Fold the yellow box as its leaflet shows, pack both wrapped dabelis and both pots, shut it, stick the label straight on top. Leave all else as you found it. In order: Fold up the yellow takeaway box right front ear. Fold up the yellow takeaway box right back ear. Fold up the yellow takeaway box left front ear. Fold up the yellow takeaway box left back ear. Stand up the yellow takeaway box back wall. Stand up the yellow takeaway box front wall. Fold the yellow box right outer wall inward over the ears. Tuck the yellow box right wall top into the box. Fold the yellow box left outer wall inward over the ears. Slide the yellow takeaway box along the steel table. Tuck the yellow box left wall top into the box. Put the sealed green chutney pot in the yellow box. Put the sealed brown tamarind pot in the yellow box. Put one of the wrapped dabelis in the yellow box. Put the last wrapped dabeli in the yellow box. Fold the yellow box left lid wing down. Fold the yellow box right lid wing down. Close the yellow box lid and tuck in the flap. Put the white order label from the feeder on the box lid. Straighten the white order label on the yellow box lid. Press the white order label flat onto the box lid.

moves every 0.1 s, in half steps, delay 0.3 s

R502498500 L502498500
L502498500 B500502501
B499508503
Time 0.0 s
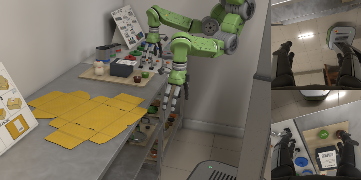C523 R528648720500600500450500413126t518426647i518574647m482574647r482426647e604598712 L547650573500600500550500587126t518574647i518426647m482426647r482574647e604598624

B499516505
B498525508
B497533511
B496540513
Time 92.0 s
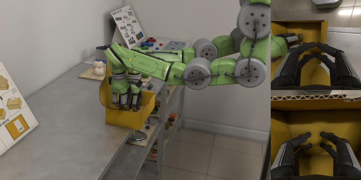C523 R502676607500600500469500405024t519480646i518519645m482519645r482481646e579604609 L491653572509595528471530409008t518513645i518489646m482488646r482510644e558601529

L504544503481500507500
L502550502483500507500t500499500i500501500m500501500
L502540502489500504500
L502520500495500503500
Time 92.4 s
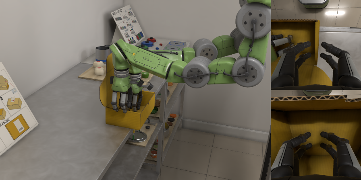C523 R502676607500600500469500405025t518480646i518520646m482520646r482481646e579604609 L491657571503600509469509406028t518522647i518478647m482479647r482521646e559602533

hold
hold
L502500500
hold
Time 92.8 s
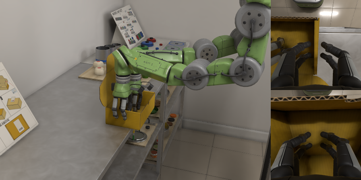C523 R502676607500600500469500405025t518479646i518520646m482520646r482481646e579604609 L491665571500600500469500405026t518521647i518479647m482479647r482521646e560604535

Lt500497500i500503500m500503500r500498500
Lt500495500i500505500m500505500r500496500
Lt500495500i500506500m500505500r500496500
Lt500495500i500506500m500505500r500496500
Lt500495500i500506500m500505500r500496500
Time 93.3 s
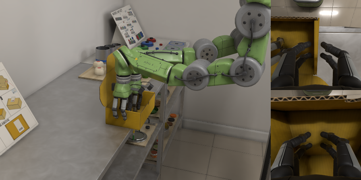C523 R502676607500600500469500405025t518479646i518520646m482520646r482481646e579604609 L491665571500600500469500405023t518519647i518481647m482481647r482521646e560605535

Lt500495500i500506500m500505500r500496500
Lt500495500i500506500m500505500r500496500
Lt500499500i500501499m500506500r500496500
Lt500500499m500501499r500495500
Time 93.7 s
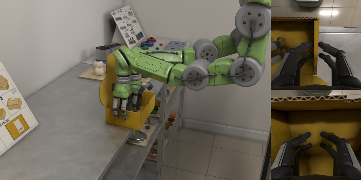C523 R502676607500600500469500405025t518479646i518520646m482520646r482481646e579604609 L491665571500600500469500405009t518513647i518488647m482487647r482516646e560605535

Lt500500499m500500499r500495500
Lt500494498i500509497m500509497r500495498
Lt500487495i500519492m500519492r500485493
Lt500482492i500527487m500527486r500477487
Lt500481491i500527486m500527485r500475486
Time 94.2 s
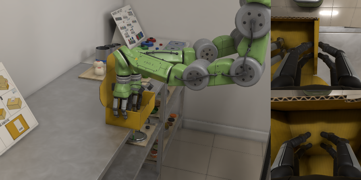C523 R502676607500600500469500405025t518479646i518520646m482520646r482481646e579604609 L491665571500600500469500405009t518512647i518488647m482488647r482512647e560605535

R504508503 L500498502
R490508510 L484498507r500476487
R473508518 L469498515
R462508522 L458498519
R459508523 L456498521
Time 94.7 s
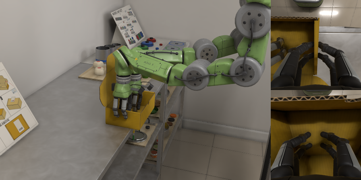C523 R502676607500600500469500405025t519479646i518520646m482520646r482481646e579604609 L491665571500600500469500405004t518510646i518490646m482491647r482510646e560605535

R461508524 L458498521
R461508524 L460498521
R462508522 L460498519
R464508520 L462498518
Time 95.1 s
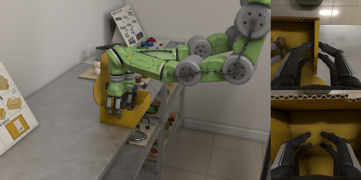C523 R495676610500600500469500405025t519479646i518521646m482520646r482481646e571600610 L483665574500600500468500405004t518510646i518491646m482490647r482510646e552601539

R479508515 L476498512500498500500
hold
hold
hold
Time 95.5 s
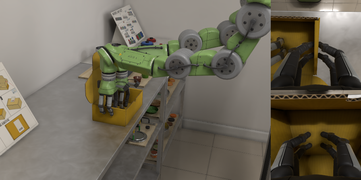C523 R486676614500600500469500405025t519479646i518521646m482520646r482481646e561594612 L475665578500600500468500405004t518510646i518491646m482491647r482510646e544596543

hold
R506508503
hold
L504498501t500481490r500477488
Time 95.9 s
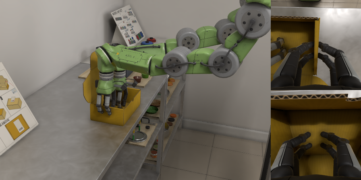C523 R485676615500600500469500405026t519479646i518521646m482520646r482481646e560593612 L474665578500600500469500405004t518510646i518491646m482490647r482510646e542596544

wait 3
B501499501
B508493503
B518482507
B530471512
Rt500499500i500502501m500502501r500497500 B538464515
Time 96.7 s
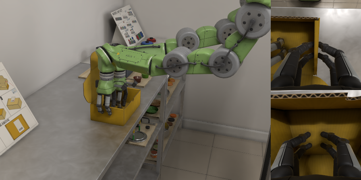C523 R485676615500600500469500405026t519479646i518521646m482520646r482480646e560593612 L474665578500600500469500405004t518510646i518491646m482491647r482510646e543596544

Rm500503501 B544460517
Ri500503501r500496500 B544459517
Rt500499501m500504501r500497501 B540462516
Rt500498501i500503501r500497501 B532469513
